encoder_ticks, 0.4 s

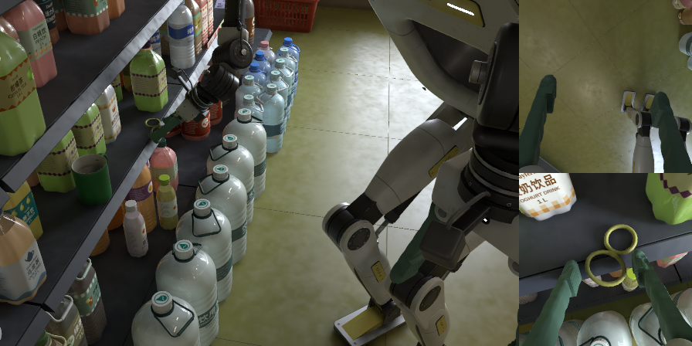R joints 37 77 -67 111 27 -64 -71, 391 -639 9, 44 -56 -70, -79 -62 0, 69. L joints 1 134 43 111 -74 30 144, 540 401 412, 0 0 -100, 0 -100 0, 124. Torso joints 268. Camera 889 568 835, -45 -66 -61, -83 56 1
2465,2923,1285,3313,2354,1316,1238,69,2056,3575,2533,3307,1210,2393,3688,124,268

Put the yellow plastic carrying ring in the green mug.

2464,2923,1285,3310,2354,1318,1239,48,2056,3575,2533,3307,1210,2393,3688,124,268
